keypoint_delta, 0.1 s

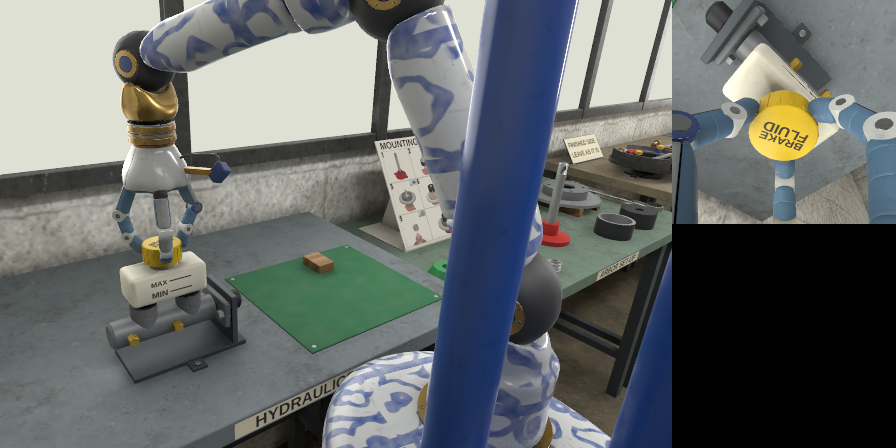R -231 311 673, 2 100 1, -60 2 -80, 46, tips 0 -29 146, 25 15 146, -29 18 146. Camera 1315, 2 37 93, 100 -5 0

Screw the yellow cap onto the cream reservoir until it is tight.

R497500501513500466499501530t499524490i475483487m529480485
